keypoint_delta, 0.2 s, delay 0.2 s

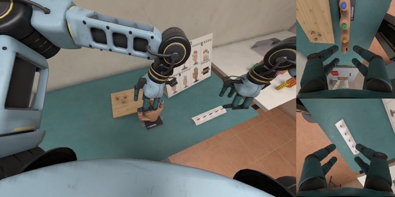R 350 365 232, 0 100 0, 14 0 99, 45, tips 19 -31 131, 19 31 131, -19 31 131, -19 -31 131. L -23 326 195, -36 93 -10, 33 2 -94, 33, tips 19 25 131, 19 -25 131, -19 -24 131, -19 24 131. Base. Camera 566, 0 83 55, 100 0 0

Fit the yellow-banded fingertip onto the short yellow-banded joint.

R500500500t500499500i500501500m500501500r500500500 L476461525489500515508502510t500500500i500500500m500501500r500500500 B500500500
